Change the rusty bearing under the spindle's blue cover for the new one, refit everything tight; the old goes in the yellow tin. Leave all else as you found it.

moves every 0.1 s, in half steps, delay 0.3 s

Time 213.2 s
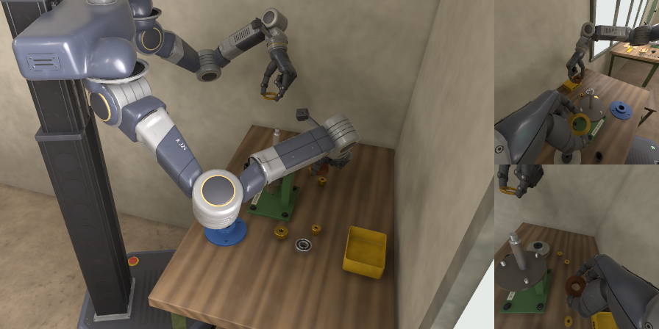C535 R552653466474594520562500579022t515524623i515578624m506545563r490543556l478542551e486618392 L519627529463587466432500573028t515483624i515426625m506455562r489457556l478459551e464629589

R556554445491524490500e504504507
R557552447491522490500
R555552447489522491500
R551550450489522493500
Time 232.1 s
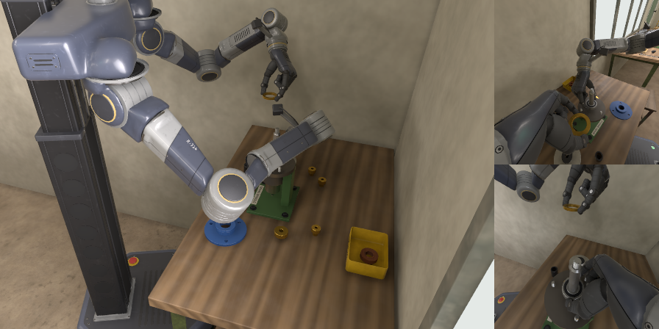C535 R524658493453587514529500596026t514519624i515574625m506545563r489543556l478542551e491625404 L519627529463587466432500573027t515483625i515426625m506455562r489457556l478459551e464629589

Rt500498500i500502500
Rt500497500i500503500
Rt500497500i500503500
Rt500492500i500508500m500499504r500499502l500499501
Rt501494500i500506500m500499506r500500504l501497503
Rm500500506r500499504l501498506
Rm500500506r501497505l501499504
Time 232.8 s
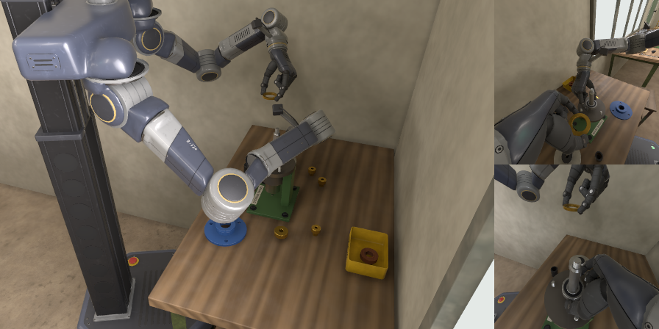C535 R524658493453587514528500596031t514516624i515577625m506545563r489543556l478542551e491625404 L519627529463587466432500573027t515483625i515426625m506455562r489457556l478459551e464629589

Rm500499505r501497504l500500502
Rm500499504r500499504l500500502
Rt500501500r500501503
Rm500500501r500500502
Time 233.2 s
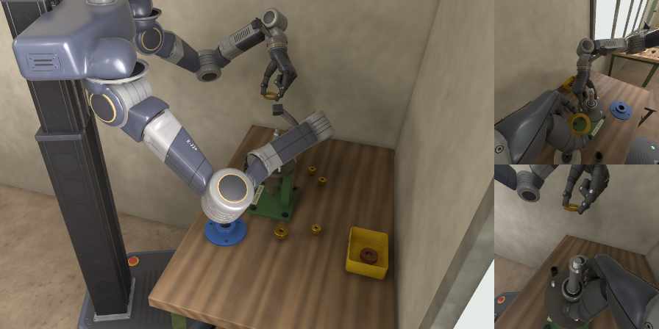C535 R524658493453587514529500596039t515510624i515583625m506545570r490541561l478540556e491625404 L519627529463587466432500573027t515483625i515426625m506455562r489457556l478459551e464629589

Rr500500502l500500502
hold
Rl501500501
Rl501500501
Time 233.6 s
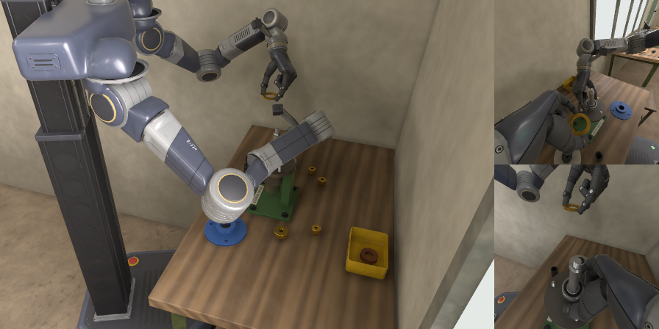C535 R524658493453587514528500596038t515510624i515583625m506544574r490540566l478540558e491625404 L519627529463587466432500573027t515483625i515426625m506455562r489457556l478459551e464629589

R498492501
R496482501498500501500
R496478499
R496480499
R496488499
hold
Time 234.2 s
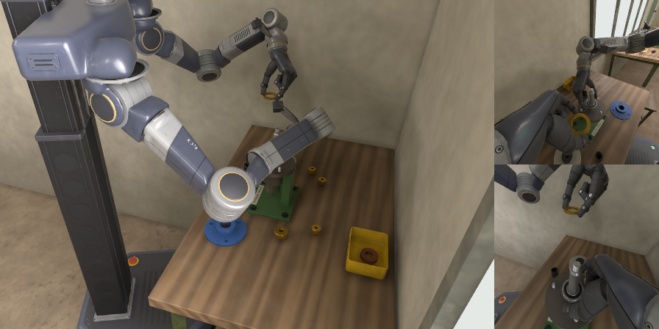C535 R524656494453587513529501596038t515510624i515583625m506544574r490540566l479540559e491624404 L519627529463587466432500573027t515483625i515426625m506455562r489457556l478459551e464629589

R497498499
hold
Rt500502500i500498500
Rt500510500i500490500
Rt500512500i500488500
Rt500511500i500488500
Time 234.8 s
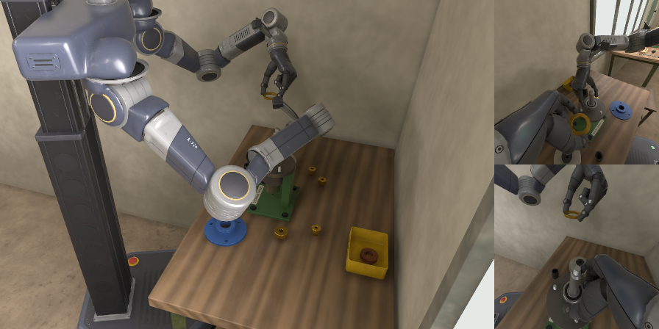C535 R524654493453587513529501596038t515510624i515583625m506544574r490540566l479540560e492623404 L519627529463587466432500573027t515483625i515426625m506455562r489457556l478459551e464629589

Rt500508500i500495500
Rt500502500i500496500
Rt500502500
Rt500502499i500495499
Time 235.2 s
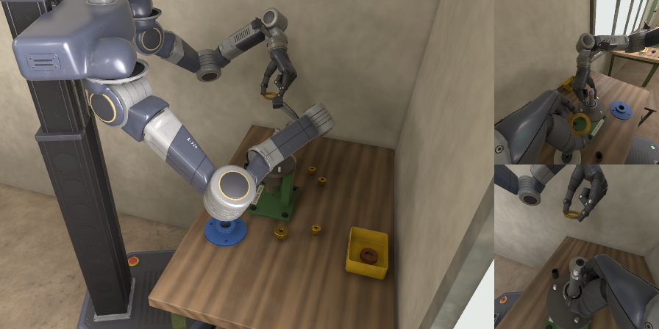C535 R524654493453587513528501596020t515522624i515571626m506544574r490540566l479540560e492623404 L519627529463587466432500573027t515483625i515426625m506455562r489457556l478459551e464629589

Rt499500500i500499500
Rt500505499i501494499r500500499
Rt501515497i502485496m500500498r500500497l500500498
Rt500501500i500499500m500500501r500500499l500499500
Ri499505501r500500501
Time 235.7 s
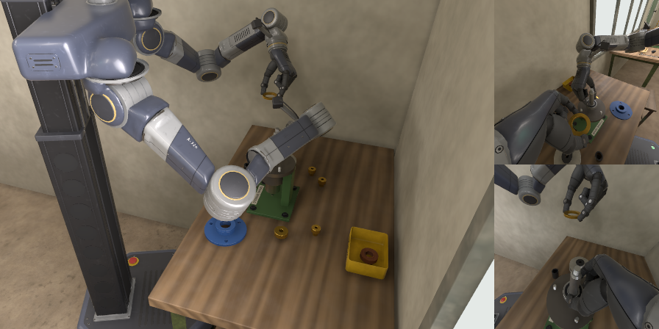C535 R524654493453587513528501596015t515525624i515567625m507544574r490540566l479540560e492623404 L519627529463587466432500573027t515483625i515426625m506455562r489457556l478459551e464629589

Rt499494501i498507501
Ri499504501
Rt500499500i500501500
R498500501
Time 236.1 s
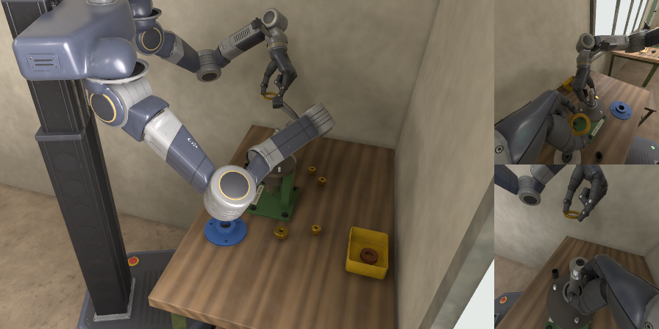C535 R524654494453587513528501596010t515529624i516564625m507543574r490540565l479539559e492623404 L519627529463587466432500573027t515483625i515426625m506455562r489457556l478459551e464629589

R496502501
R496508501
R496512501
R498510501
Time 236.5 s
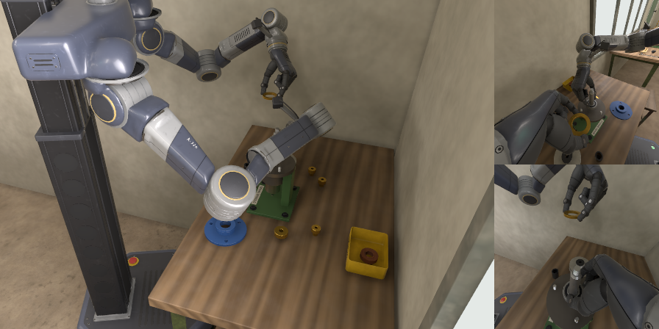C535 R524654494453587513529501596015t515526624i515568625m507544575r490540566l479539559e492623404 L519627529463587466432500573027t515483625i515426625m506455562r489457556l478459551e464629589

hold
Rt500502500i500498500
Rt500509498i500491498m500500497r500500498l500501498
Rt501516496i502485496r500500497l501500497
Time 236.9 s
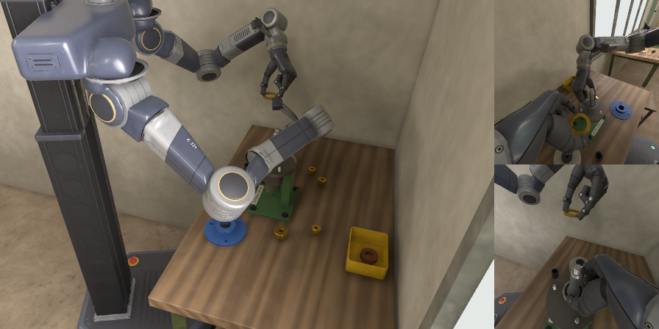C535 R524655494453587514529500596014t515526624i516567625m507544575r490540566l479539559e492624404 L519627529463587466432500573027t515483625i515426625m506455562r489457556l478459551e464629589

R495512497t501516496i502485496m500500497l501501497
R496516499t500510498i501493498m500500497r500500497l501501497
R496522499t499506499i500497499m500500497r500500497
R496528499t498503500i499499500m500500497l500500498
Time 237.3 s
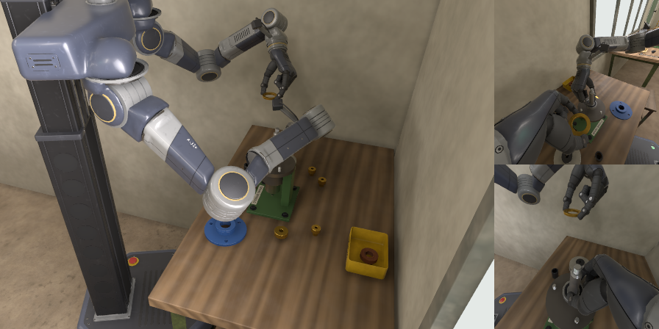C535 R524655494453587514529500596007t517530623i517561624m507544572r490540564l479539557e492624405 L519627529463587466432500573027t515483625i515426625m506455562r489457556l478459551e464629589

R496532499t498501500i499501500m500500497r500500497l500500498
R496536499t497500500i498502501m500500497r500501498
R496536499t497500500i499503501m500500499
R495536497t496499501i499504502m500500501r500501501l500500501
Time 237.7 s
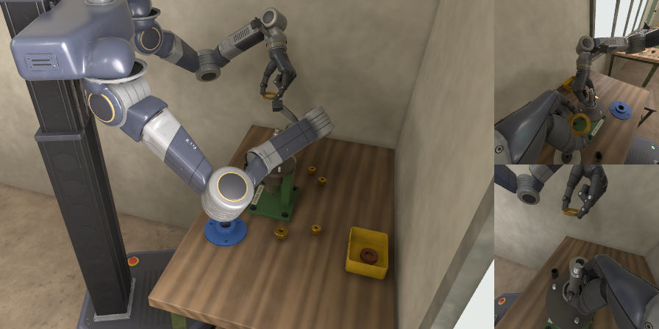C535 R524656494453587515529499596007t518530623i517560624m507544569r490540561l479540555e491624405 L519627529464587466432500573027t515483625i515426625m506455562r489457556l478459551e464629589

R495538497m500500502r499500502l500500502
R493538498t495501500i499502501
R493536498i498504501
R493538498t494500500
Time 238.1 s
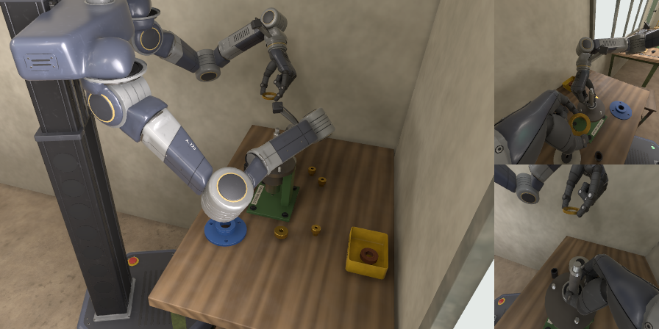C535 R524657494453587515529499596007t521530623i517560623m507544567r490541560l479540554e491625405 L519627529463587466432500573027t515483625i515426625m506455562r489457556l478459551e464629589

R493538498m500500501
R493536498t494504500i499500501
R495536497t495508499i500497500m500500498r500501498l500501498
R495538497m500500497r500501497
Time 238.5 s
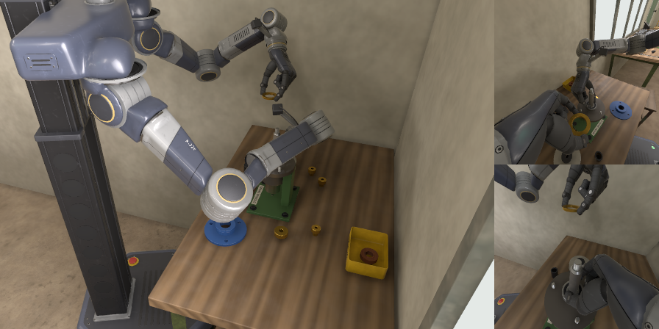C535 R524658494453587515529499596008t521529623i517560623m507544569r490541561l478540555e491626405 L519627529463587466432500573027t515483625i515426625m506455562r489457556l478459551e464629589

R493538498t495506499i500498501
R492538496t494504499i499501501m500500497r500501497l500501498
R492538496t494502500i499503502m500501498r500501498l501500499
R492538496t493501500m500501500r500501500
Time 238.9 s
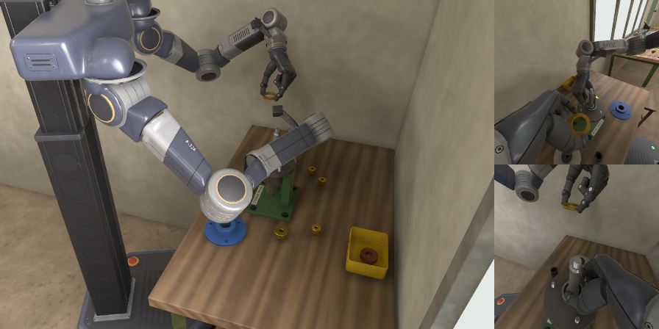C535 R524659494453587515529499596007t522529624i517559623m507544567r490541559l478541554e491626406 L519627529463587466432500573027t515483625i515426625m506455562r489457556l478459551e464629589

R493538498t493500501i499504502m500500502r500500502l501499502
R493540498i498505502m500499503r500499503
R492542496t493500500m499499504r500499503l500499503
Rt493499500i498507502r500499503
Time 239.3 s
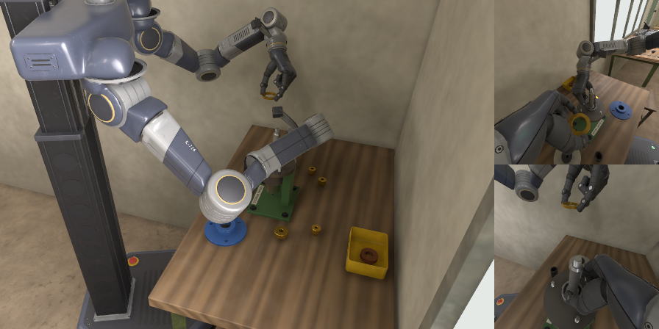C535 R524660494453587515529499596008t522529623i517559623m507545565r490542558l479541552e490627406 L519627529463587466432500573027t515483625i515426625m506455562r489457556l478459551e464629589

R492542496m500500503l500499502
R492542496r500499502l501499502
R492544496t494502500i499504502m500500502
Rt494506499i499500501m500500499r500500499l501500500
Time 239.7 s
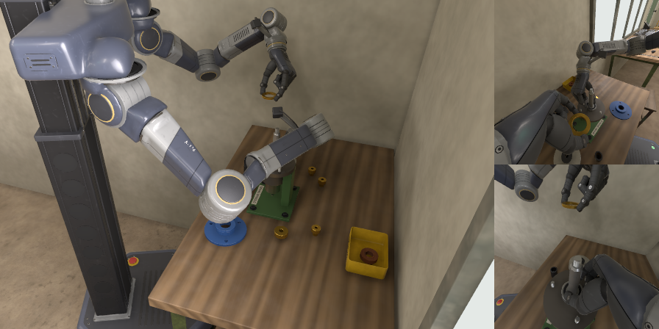C535 R524660494453587516529499596008t522528623i517559623m506543569r490541562l478540556e490627406 L519627529463587466432500573027t515483625i515426625m506455562r489457556l478459551e464629589

Rt494510498i500496500m500500497r500500497l500501498
Rl501500498
Rm500500497r500500497l501501498
Rm500500497r500501497l500501498
Ri500498500m500500497l500500498
Rt493509498i499498500m500500497r500501498l500500498
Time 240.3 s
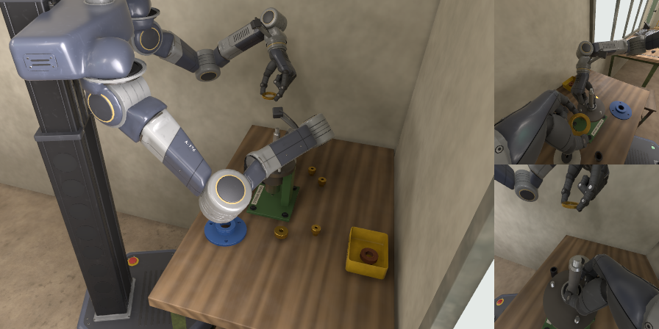C535 R524660494453587516529499596008t522528623i517558622m507543568r490540560l479539555e490627406 L519627529463587466432500573027t515483625i515426625m506455562r489457556l478459551e464629589

Rm500501498r500501498l500501498
R491542497
Rm500501499
Rt494509499m500501499r499501499l500501499
hold
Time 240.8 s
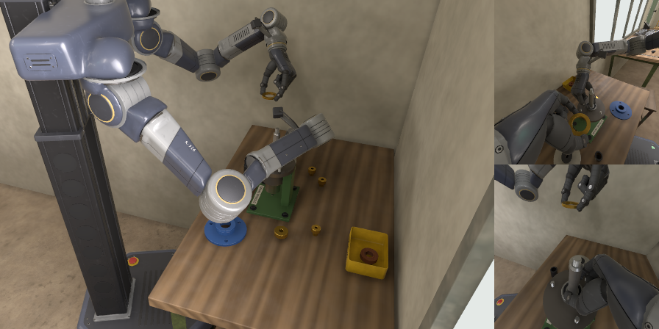C535 R524660494453587515529499596008t522529623i517558622m507544564r490542557l478541552e491627406 L519627529463587466432500573027t515483625i515426625m506455562r489457556l478459551e464629589

R492544496
Rt493508499i499499501
Rt493505499i499501501
Rt493503500i499503502m500500501r500500501l501499501
Rt493502500i499504502m500499502r500500502l501499502
Rt492501500i498505502m500499504r500499503
Rt493501500
R491538497t497500500i499502501m500501500r500499500
R492530496494500500500t500499500i500500501m500500498r500500498l500500499
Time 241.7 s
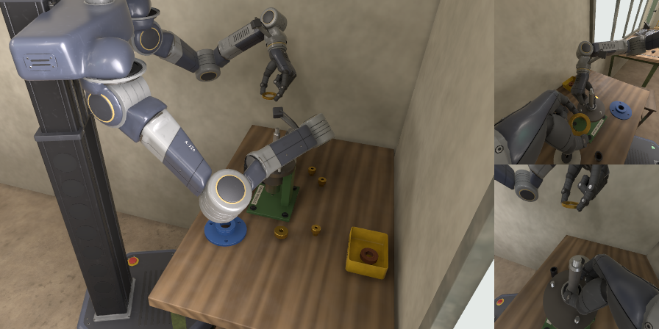C535 R524660494453587515529499596008t523529624i517558622m507545564r490542557l478541552e491627406 L519627529463587466432500573027t515483625i515426625m506455562r489457556l478459551e464629589

R492520496t500498500i500502500m500500498
R492506494t500497500i500504501m500500498r500501499
R490494495496498499500t500496500i500506501
R492480496t497494501i499510503m500500503r500500502l500500502
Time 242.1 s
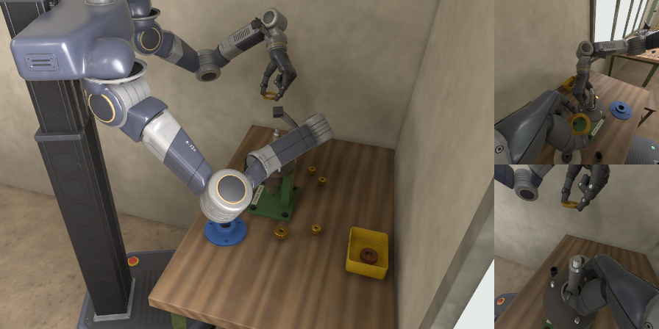C535 R524660495452587515529500596009t523527623i517558622m507545565r490542558l478541552e491627406 L519627529463587466432500573027t515483625i515426625m506455562r489457556l478459551e464629589

R496478499t494495501i498512503m500500506r500500504
Rt494496501i498509502r500499503l501498505
Rt495498500m500500506r500497504
Rm500499505r500498504l500500503
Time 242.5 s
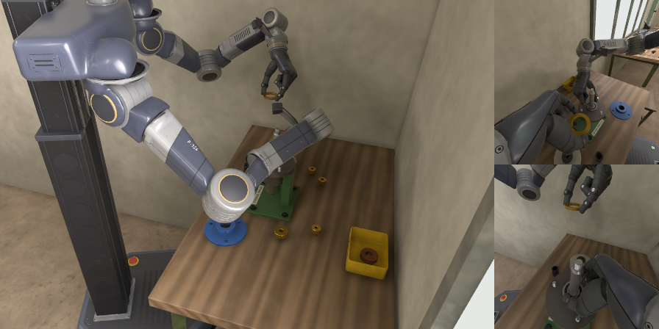C535 R524658494453587512528502596018t522523624i517567624m507544565r490542558l478541553e491626405 L519627529463587466432500573027t515483625i515426625m506455562r489457556l478459551e464629589

Rt498499500i500501500l500500502
R497500499r500500502
Rm500500501r500500502l501500501
R496502499l501500501
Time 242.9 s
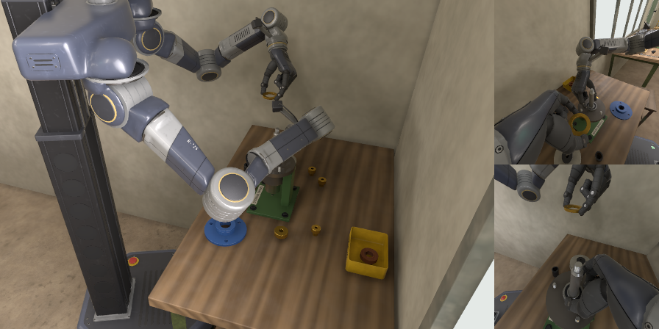C535 R523657494452587512528502596024t516520624i515573625m507544573r490540563l478540557e491625405 L519627529463587466432500573027t515483625i515426625m506455562r489457556l478459551e464629589

hold
hold
R497484499502500499500
R497466499504500499500l500500501
R499448498e510476493
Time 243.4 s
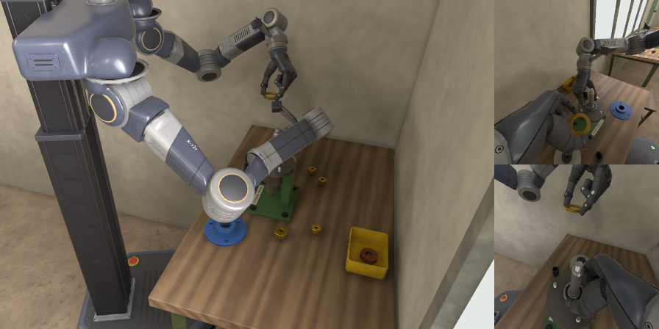C535 R523657494453587512528502596025t515519624i515574625m507544574r490540566l479539559e491625405 L519627529463587466432500573027t515483625i515426625m506455562r489457556l478459551e464629589

R499438498e517466495
R497428499e518464498
R497422499e516464499
R499422490500502500500e515460495
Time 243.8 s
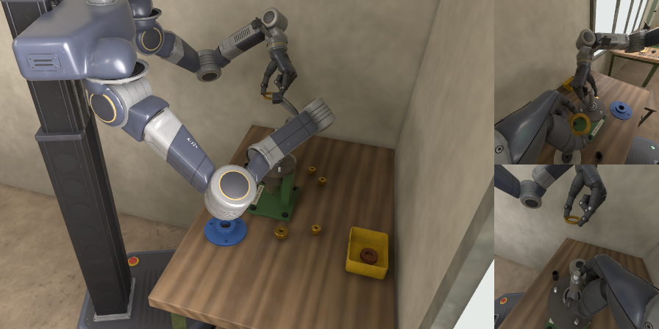C535 R523649494453587514528500596025t515519624i515574625m507544574r490540566l479539560e492623404 L519627529463587466432500573027t515483625i515426625m506455562r489457556l478459551e464629589

R499430477 L499500496
R502464453500504500500 L500500481
R507500435500506500500 L503498463
R509528428503506501500 L504498440
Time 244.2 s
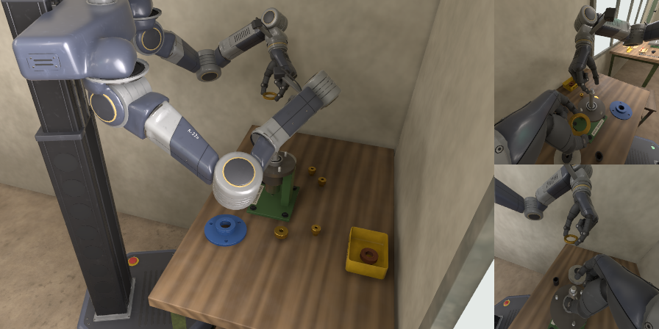C535 R523632492453587514529500596025t515519624i515574625m507544574r490540566l479539560e496614403 L519627529463587466432500573027t515483625i515426625m506455562r489457556l478459551e464629589

R507542431501506502500e462526466 L508500424
R506546433500506500500e463520468 L511504415
R507546435499506498500 L510508411
R506544439500506500500 L508514418
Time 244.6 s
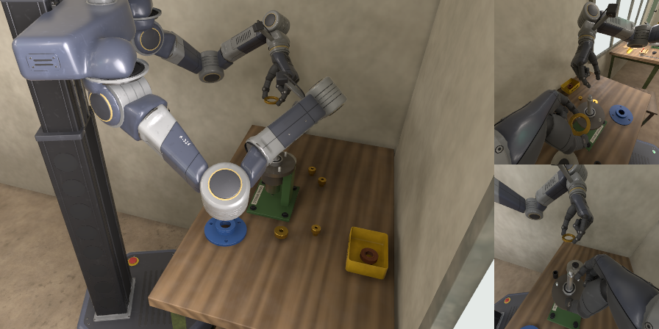C535 R525633478454587517533500594025t515519624i515574625m507544574r490540566l479539560e490615396 L520627519463587466432500573027t515483625i515426625m506455562r489457556l478459551e467629586

R505540444498504501500 L507518431
R505532455498504501500 L505518450e514500479
R503522470 L502514468
R500510485 L500506485
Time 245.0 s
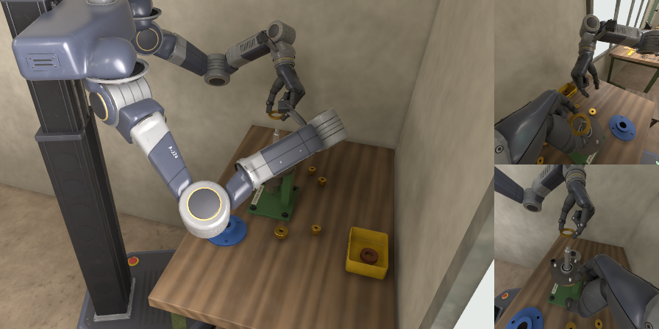C535 R527643464454587519538499593025t515519624i515574625m507544574r490540566l479539560e481621390 L523630500463587466432499573027t515483625i515426625m506455562r489457556l478459551e474629578

R497502499499500498500
hold
hold
hold
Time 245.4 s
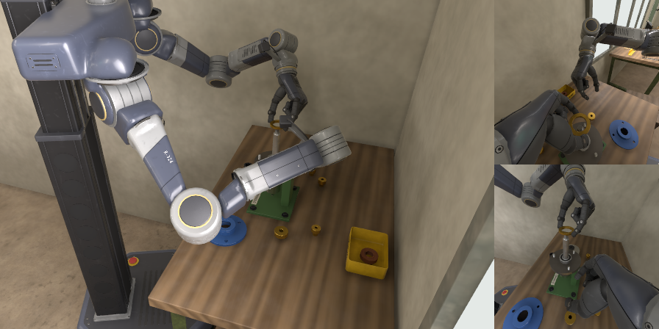C535 R528647458455587519539500592025t515519624i515574625m507544574r490540566l479539560e478623388 L524632494463587466432499573027t515483625i515426625m506455562r489457556l478459551e476629575

hold
L497500503
R497496503
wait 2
R498500501
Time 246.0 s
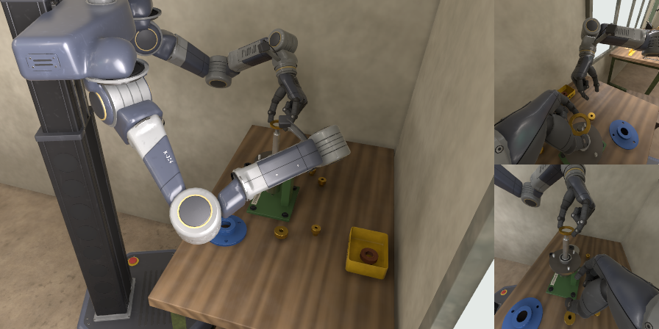C535 R528647458455587519539500592025t515519624i515574625m507544574r490540566l479539560e478623388 L524632494463587466432500573027t515483625i515426625m506455562r489457556l478459551e476629575

hold
L498508501501500497500
L496524499503500495500
L496538499503498495500
L496546501
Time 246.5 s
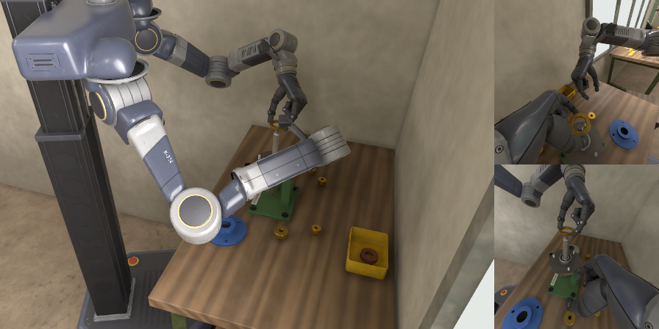C535 R528647459455587519539500592025t515519624i515574625m507544574r490540566l479539560e478623388 L524633494463587466432500573027t515483625i515426625m506455562r489457556l478459551e476629575

L496550501
L499550503
L498550501
L496550501e483518499
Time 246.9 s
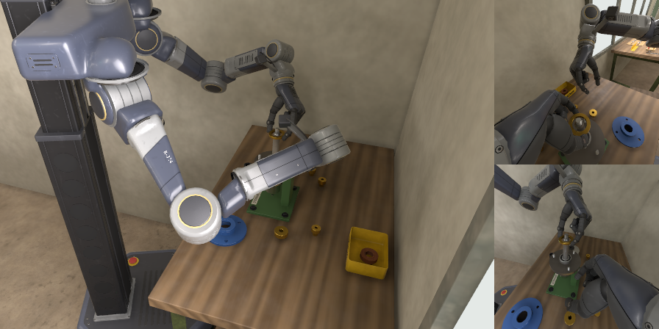C535 R528647459455587519539500592025t515519624i515574625m507544574r490540566l479539560e478623388 L523642494466588467431500572027t515483625i515426625m506455562r489457556l478459551e472634575

L498546501
L499540503
L499528503
hold
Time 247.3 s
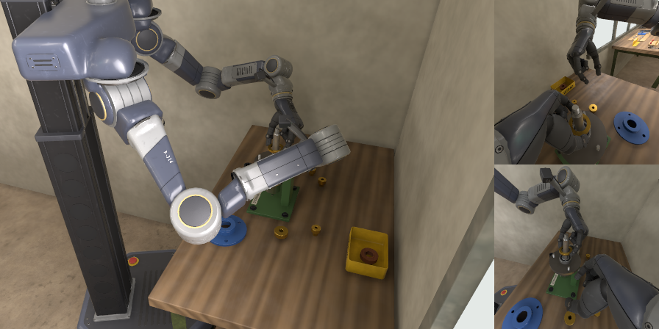C535 R528647459455587519539500592025t515519624i515574625m507544574r490540566l479539560e478624388 L523653494466588467431500572027t515483625i515426625m506455562r489457556l478459551e468639574

hold
hold
L496500501
L496504501499500503500
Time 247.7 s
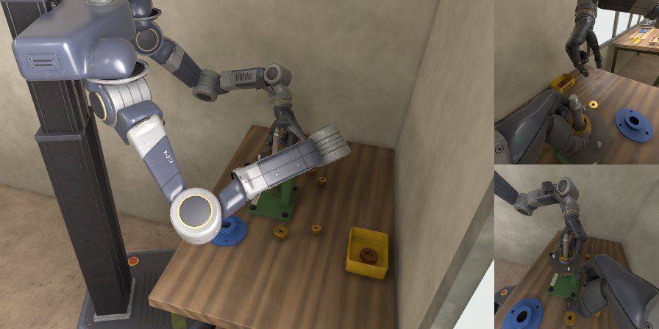C535 R528647459455587519539500592025t515519624i515574625m507544574r490540566l479539560e478624388 L524658494466588467431500572027t515483625i515426625m506455562r489457556l478459551e465641573

L496506501
L498506501
L498506501
L498506501
L499506503
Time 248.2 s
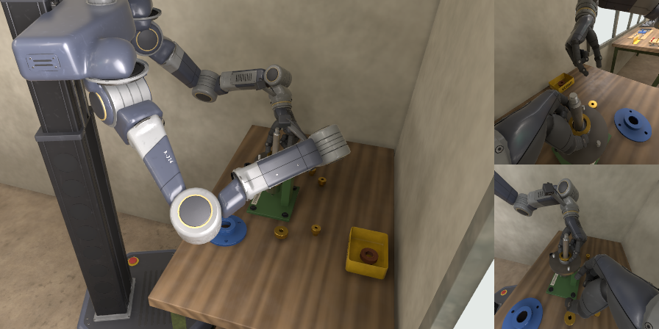C535 R528647459455587519539500592025t515519624i515574625m507544574r490540566l479539560e478624388 L523659494465587467431500572027t515483625i515426625m506455562r489457556l478459551e465642573

L499508503
L496508501
L496506501
L499498503
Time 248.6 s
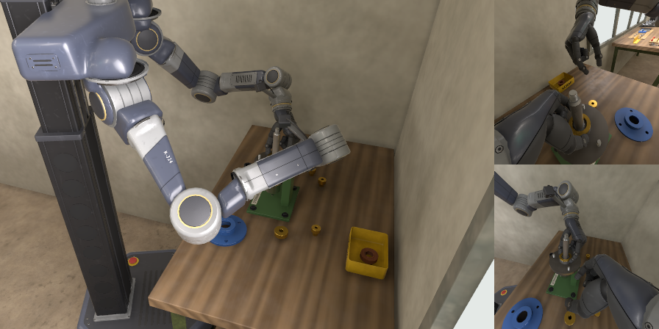C535 R528647459455587519539500592025t515519624i515574625m507544574r490540566l479539560e478623388 L523661494465587466431500572027t516483625i515426625m506455562r489457556l478459551e464642573

hold
L498500501
hold
hold
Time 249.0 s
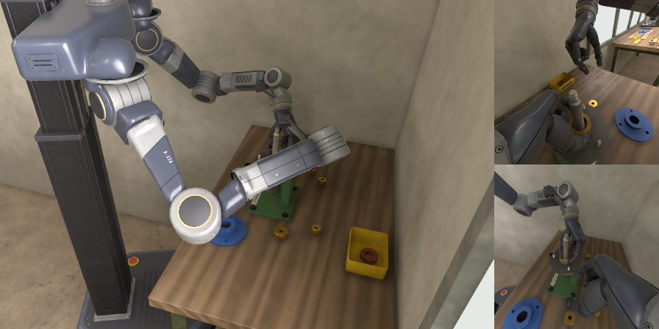C535 R528647459455587519539500592025t515519624i515574625m507544574r490540566l479539560e478624388 L523661494465587466431500572027t516483625i515426625m506455562r489457556l478459551e464642573

hold
L496500501t499495499i500504500
Lt500499500i500501500
Lt500502500i500499500
Lt500503500i500498500
L498500501498502501500t500504500i500497500
Lt500506500i500493500m500501502r500501502l500500502
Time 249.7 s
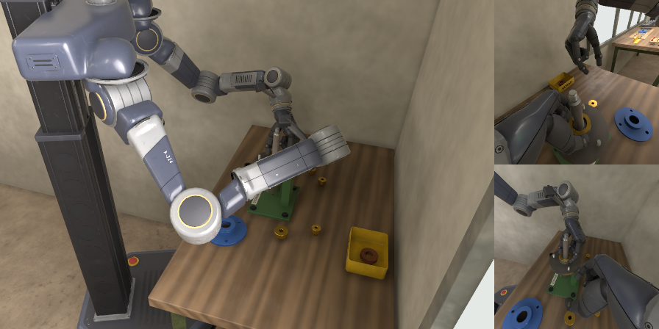C535 R528647459455587519539500592025t515519624i515574625m507544574r490540566l479539560e478624388 L523661494465587466431500572028t516483625i515425625m506455562r489457556l478459551e464643573

L498498501500500500500m500501507r500502504l500501503
Lm500501509r501503505
Lm500501507r500501506l501502505
Lm500500505l501500503
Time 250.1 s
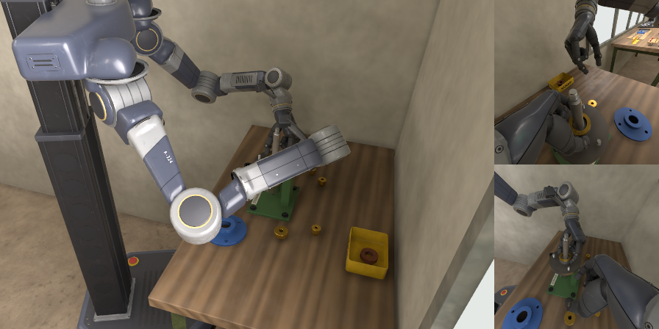C535 R528647459455587519539500592025t515519624i515574625m507544574r490540566l479539560e478624388 L523661494464587466432500573034t516487625i515421625m506455563r490457556l478459551e464643573

Lm500500503r500500504l500500503
Lt499499500l500500502
Lt499499500m500500501r500500502
Lm500500501
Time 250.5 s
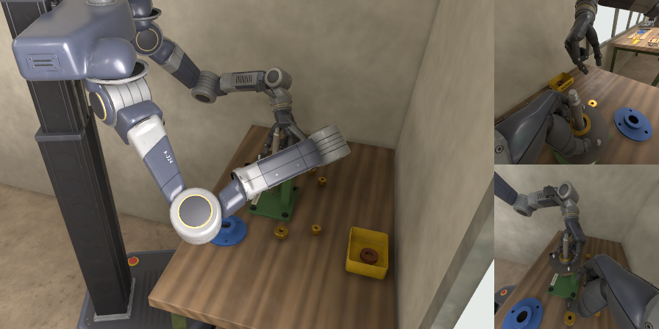C535 R528647459455587519539500592025t515519624i515574625m507544574r490540566l479539560e478624388 L523661494464587466431500573038t516490625i515417625m506457572r490459563l478460556e464643573

Lr500500501l501500501
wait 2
R485512500t500492500i500508500 L498482501
R471526501t500487500i500513500 L499466503
R456542499500502500500 L507456510
R447554498 L519454519
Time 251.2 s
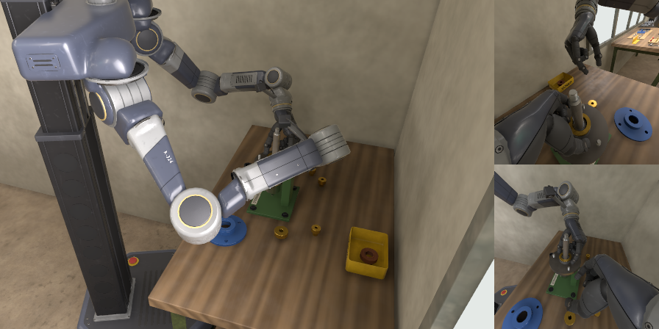C535 R527647459455587519539500592025t515519624i515574625m507544574r490540566l479539560e478624388 L523660494464587466431500573038t515490625i515417625m506457574r490460566l479460559e464643573

R439562498500502500500e438544496 L536462533
R435566500e432542498 L549476543
R435568500500502500500e428544504 L555486548
R432568498501502502500e425544509 L552492546
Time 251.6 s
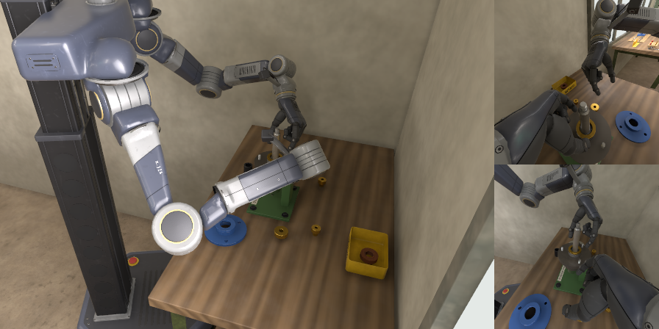C535 R517658458455587520540500592044t515507624i515587625m507544574r490540566l479539560e469631387 L527651497465587466431500573038t515490625i515417625m506457574r490460566l479460559e468638574

R432568498e423538514 L541496535
R434566498500502500500e424532518 L524498524
R439560498e430526518 L511498513
R448554500e442518514
